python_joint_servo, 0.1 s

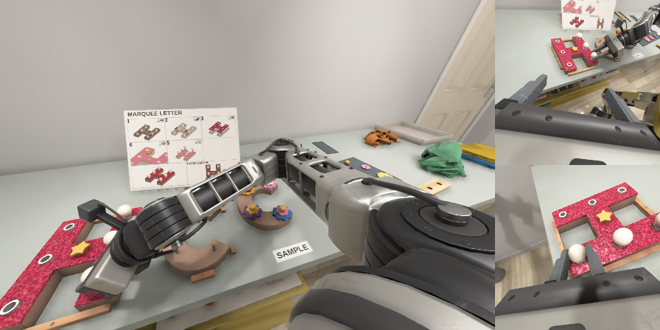R joints 77 35 -90 126 -142 53 53, 417 35 67, 49 60 -63, 78 -63 0, 31. L joints 5 58 40 117 -67 97 -30, 348 326 221, 41 -72 -56, -87 -50 0, 110. Torso joints 289. Base. Head -44 32. Camera 104 -63 404, 61 -59 -52, -70 -72 0
right.servo_j([1.339, 0.616, -1.575, 2.196, -2.477, 0.930, 0.922])
right.gripper.move(0.031)
left.servo_j([0.086, 1.004, 0.703, 2.045, -1.162, 1.699, -0.521])
left.gripper.move(0.110)
torso.move(0.289)
base.move(0.000, 0.000, 0.000)
head.move(-0.770, 0.550)

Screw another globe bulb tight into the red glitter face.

right.servo_j([1.334, 0.616, -1.577, 2.195, -2.483, 0.928, 0.923])
right.gripper.move(0.046)
head.move(-0.772, 0.550)
